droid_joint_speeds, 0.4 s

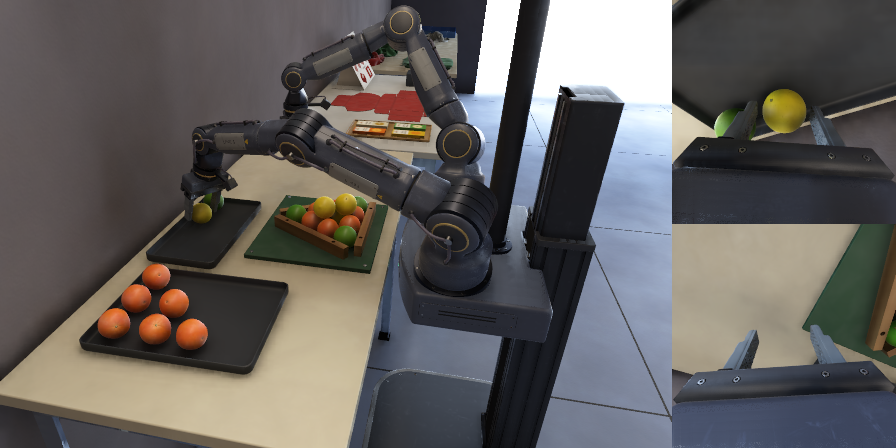R joints 12 33 12 84 -29 66 -18, 523 -281 111, 0 0 -100, -49 87 0, 68. L joints -17 77 7 34 -29 60 -2, 715 -25 27, 29 -10 -95, 49 87 6, 68. Torso joints 516. Base. Camera 116 1043 628, 19 -86 -48, -98 -22 1

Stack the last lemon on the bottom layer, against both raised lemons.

[0.00, 0.00, 0.00, 0.00, 0.00, 0.00, 0.00, 0.38, 0.00, 0.00, 0.00, 0.00, 0.00, 0.00, 0.00, 0.54, 0.000, 0.000, 0.000, 0.000]
